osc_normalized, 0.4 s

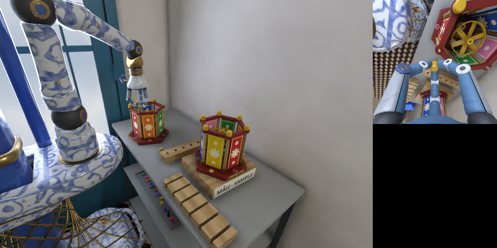R 345 36 224, 0 -1 -100, 100 -5 0, 12, tips 0 -15 146, 11 7 146, -12 7 145. Base. Camera 55 -745 542, 52 72 -46, 81 -58 2

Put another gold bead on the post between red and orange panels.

[-0.003, 0.141, -0.043, 0.001, -0.008, -0.157, 1.00, 0.000, 0.000, 0.000, 0.000, 0.000, 0.000, 0.000, 0.000, 0.000, 0.000, 0.000, 0.000]
